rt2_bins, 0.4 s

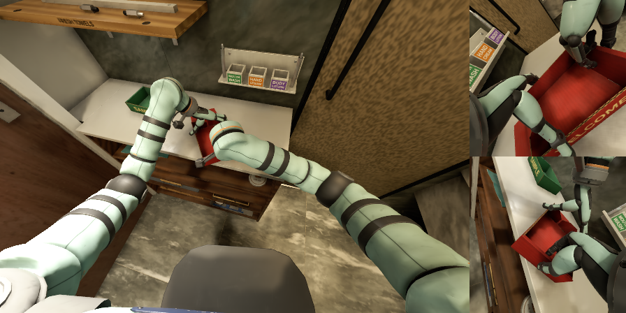R 470 77 831, -4 -1 -100, 93 35 -4, 3, tips 13 31 105, 13 56 105, 5 37 61. L 577 130 833, -2 3 -100, -41 91 4, 81, tips 12 30 90, 18 -111 90, 4 -108 93. Base. Camera 177 5 1284, 54 4 -84, 6 -100 -1

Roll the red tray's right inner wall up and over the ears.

0 128 128 120 117 156 127 226 128 126 128 128 130 127 128 128 128 128 128 128 128 128 128 0 128 128 128 128 128 128 128 128 128 128 128 128
